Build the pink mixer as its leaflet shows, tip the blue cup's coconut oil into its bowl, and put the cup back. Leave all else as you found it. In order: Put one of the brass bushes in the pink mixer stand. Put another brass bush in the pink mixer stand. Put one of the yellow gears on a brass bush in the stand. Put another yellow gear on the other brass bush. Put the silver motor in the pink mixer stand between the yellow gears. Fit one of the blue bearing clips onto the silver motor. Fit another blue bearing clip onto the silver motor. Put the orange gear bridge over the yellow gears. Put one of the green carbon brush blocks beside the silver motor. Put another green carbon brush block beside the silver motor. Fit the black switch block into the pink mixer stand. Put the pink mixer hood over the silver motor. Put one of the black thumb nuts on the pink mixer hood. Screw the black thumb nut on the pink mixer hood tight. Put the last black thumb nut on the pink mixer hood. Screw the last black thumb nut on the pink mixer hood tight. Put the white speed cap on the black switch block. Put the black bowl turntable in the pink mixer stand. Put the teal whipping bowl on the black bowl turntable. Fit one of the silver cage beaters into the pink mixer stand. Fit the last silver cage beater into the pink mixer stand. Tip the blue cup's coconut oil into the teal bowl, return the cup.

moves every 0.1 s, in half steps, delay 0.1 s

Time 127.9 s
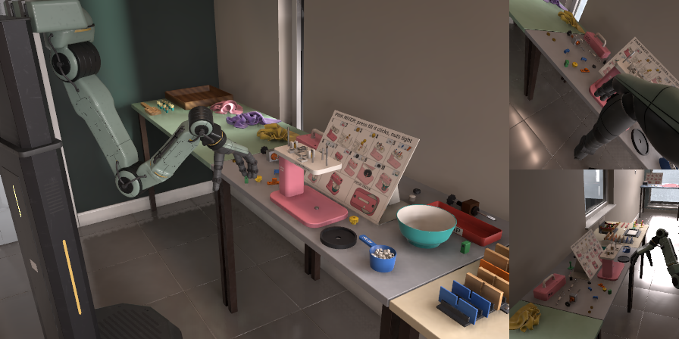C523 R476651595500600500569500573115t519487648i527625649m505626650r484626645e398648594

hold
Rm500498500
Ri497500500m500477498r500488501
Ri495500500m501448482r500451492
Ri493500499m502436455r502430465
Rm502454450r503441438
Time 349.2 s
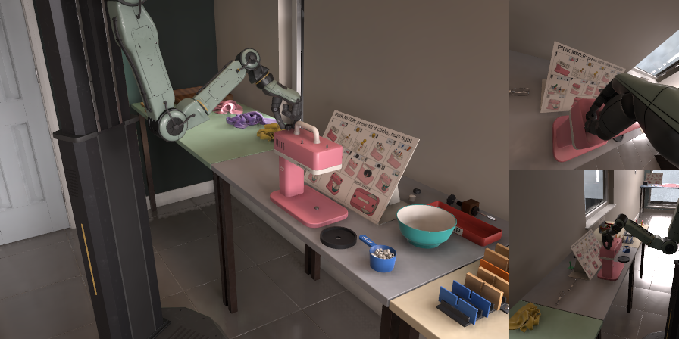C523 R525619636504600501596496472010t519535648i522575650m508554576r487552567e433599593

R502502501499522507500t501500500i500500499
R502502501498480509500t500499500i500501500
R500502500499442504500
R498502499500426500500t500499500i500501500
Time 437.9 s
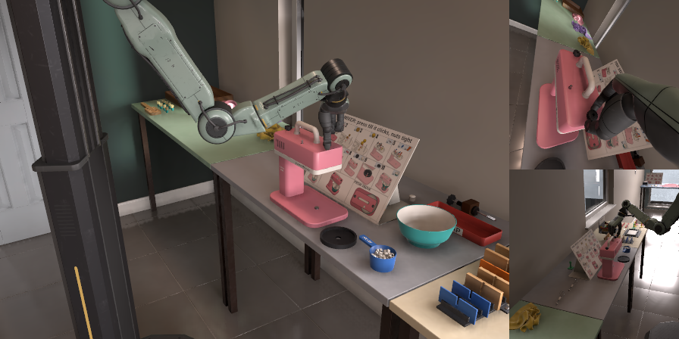C523 R553619588500600500518500598008t520537648i521575649m508552587r487549577e470590551

R496498499500580500500t501520494i503480493m500500496r500500496
R497498500500582497500t502515496i502484495m500500496r500500497
R500500500500578500500t503509498i501489497m500500496r500500497
R500500500500576500500t504505499i501493498m500500496r500501497
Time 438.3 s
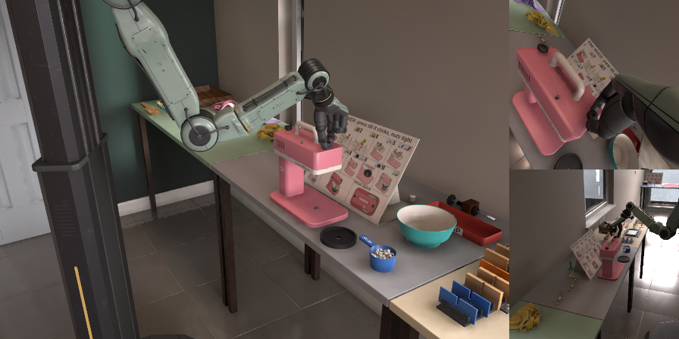C523 R552619588499600500571501570008t518537648i521576650m508552582r487549573e457596552

R500498500498574499500t504503499i500495499m500500496r500501497
R498500499498572499500t503502499i500497499r500501497
R497500500500570497500t502501500i500498500m500501499r500501499
R499500502498570499500t501500500i500499499m500501502r500501501
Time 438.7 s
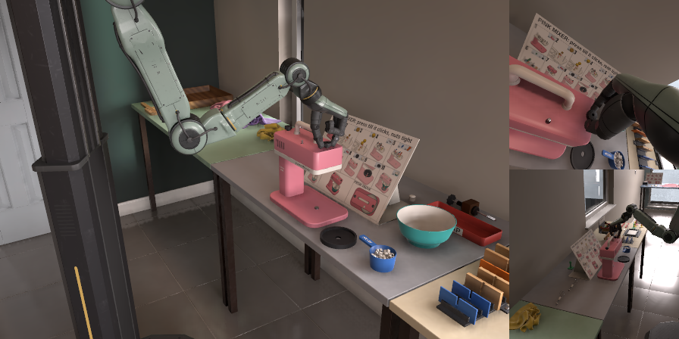C523 R552619588500600500597500522010t520536648i521577650m509553578r487550570e449598555

R500500500498572499500i500498499m500500503r500500503
R500500500498572499500m499500504r500499503
R500500500498574499500t500503499i500496499r500499503
R500500500497576500500t501509498i501491498m500500501r500500501
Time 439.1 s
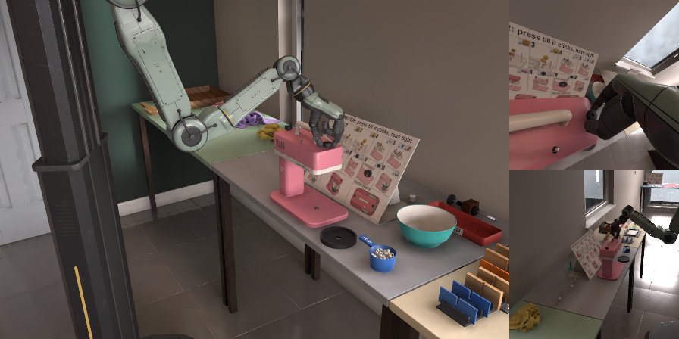C523 R552619588500600500594500467011t520535648i521577650m508553582r487549573e451597560

R500500503499580502500t501515496i502486496m500500498r500501498
R500498503500572500500t501512497i502488497
R502498501497512500500t501503499i501497499m499500500r500499500
R500498500499448502500t501499500i500501500m500500502r500499502
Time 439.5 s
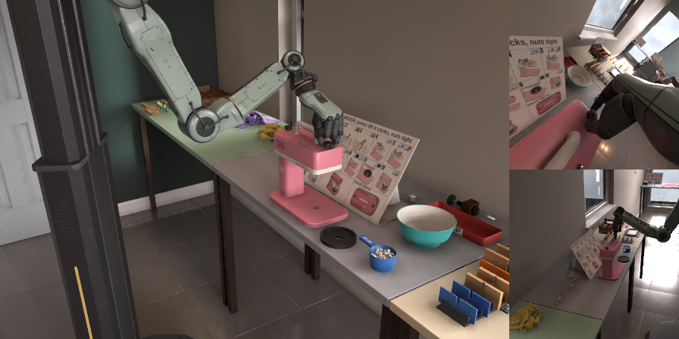C523 R552619588500600500575500433009t519536648i521576649m508553580r487550572e456594566

R498498499500424500500t501498500i500502500
R500500497500422500500
R500500500500424500500t500498500i500501500
R502500501503428500500t500499500
